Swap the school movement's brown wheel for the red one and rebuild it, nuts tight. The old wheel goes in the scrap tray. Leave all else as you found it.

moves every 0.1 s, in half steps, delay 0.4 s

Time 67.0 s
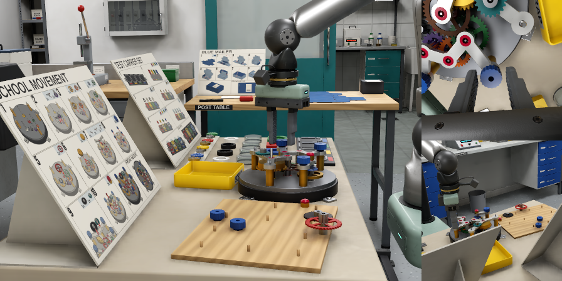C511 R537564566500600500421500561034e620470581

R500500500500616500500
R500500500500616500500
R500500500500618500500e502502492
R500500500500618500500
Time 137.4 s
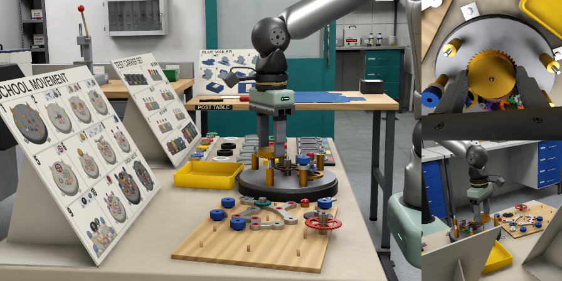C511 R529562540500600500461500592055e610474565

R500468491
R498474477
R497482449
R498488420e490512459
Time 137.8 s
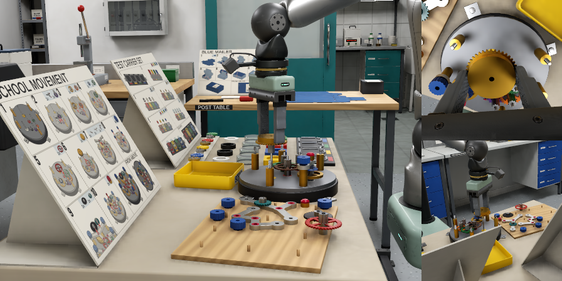C511 R529555540500600500460500592055e612473567

R498496402
R496502394
R496508394
R496512394
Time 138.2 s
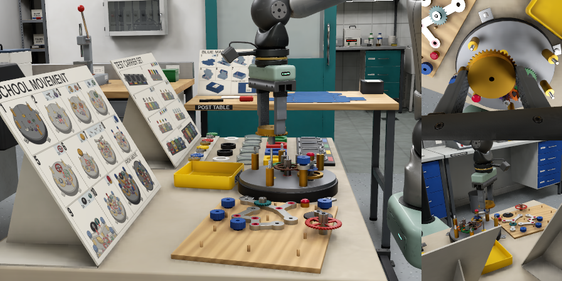C511 R529550532500600500461500592055e611473566

R497516397
R497518395
R497522397e478542433
R496528399
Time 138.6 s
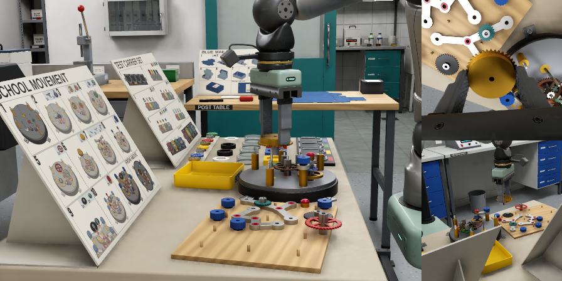C511 R528551509500600500461500592055e607478553

R496534402
R496540408
R496552419
R498558438
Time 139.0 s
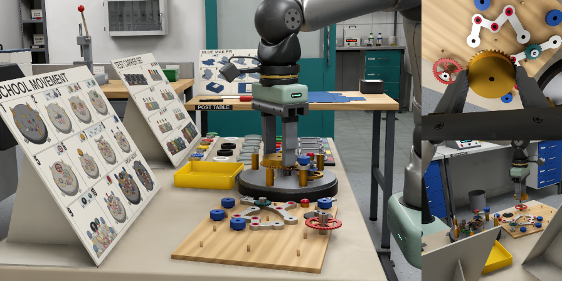C511 R528555488501600500461500592055e602486539

R497550467
R498540490
R500524500
R500514500
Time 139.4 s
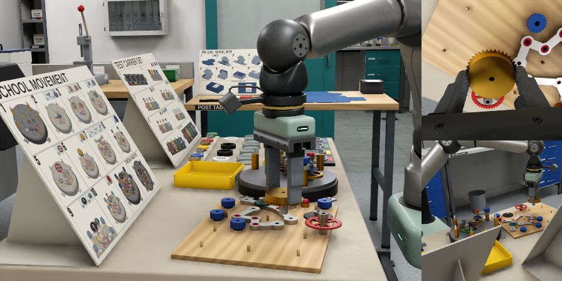C511 R527567466501600500460500592055e596498526

hold
R499500502
hold
hold
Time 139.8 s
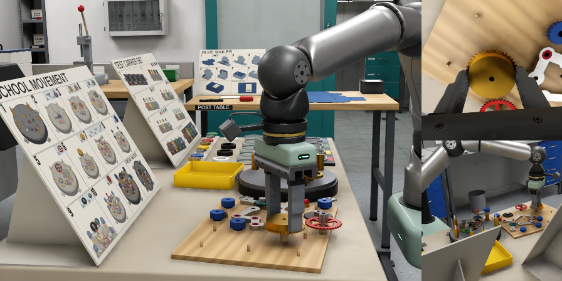C511 R527574463500600500460500592055e594502522

R499502502502500501512
hold
R500500500500500500500
hold
R500492500
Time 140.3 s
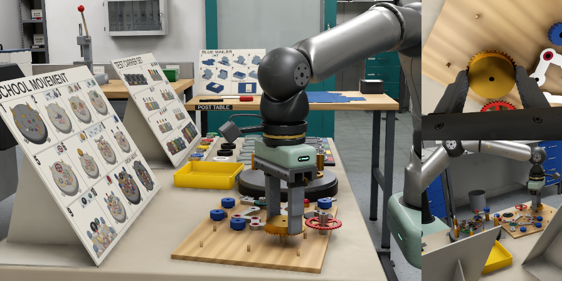C511 R527575463500600500460500592055e594502522

R500478500
R503468513500500500460
R505466534500500500460
R508466558500500500471
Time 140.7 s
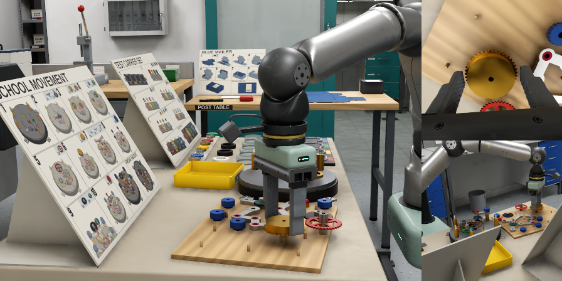C511 R527575463500600500460500592067e594502522

R513468581e534446547
R514472595
R514474599
R514476599
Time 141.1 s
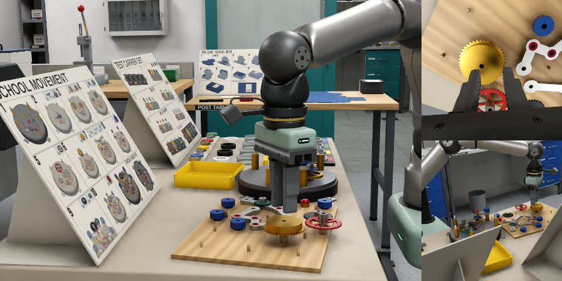C511 R528568469500600500460500592027e596499525

R516480600
R516482600
R513482601
R515484602
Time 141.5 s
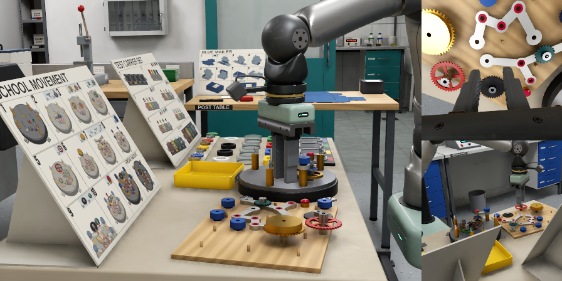C511 R530563487500600500460500592026e603487538

R515486602
R513490601
R512494603
R512498594
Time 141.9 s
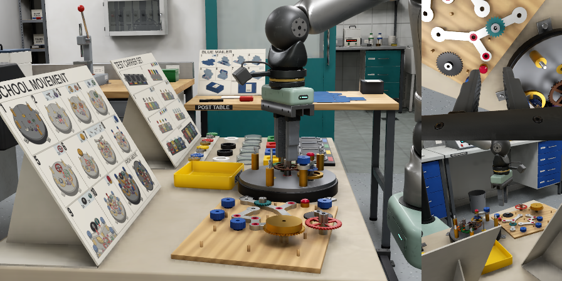C511 R534558512500600500460500592026e609477553

R514504579
R508520554
R504540527
R500550509
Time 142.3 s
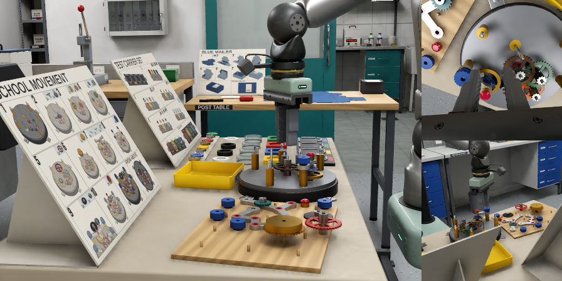C511 R536556535500600500460500592026e615472568

R501546503
R500536500
R500524500
R500514500
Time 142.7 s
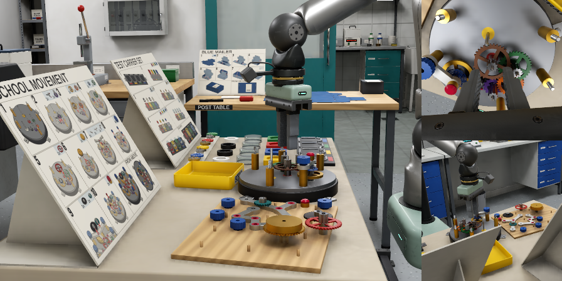C511 R538563544500600500460500592026e617471574

R501508498
hold
hold
R500500500500500500474
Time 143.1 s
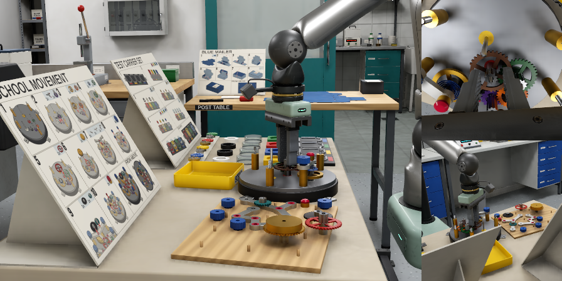C511 R538570545500600500460500592026e615472571

hold
hold
hold
hold
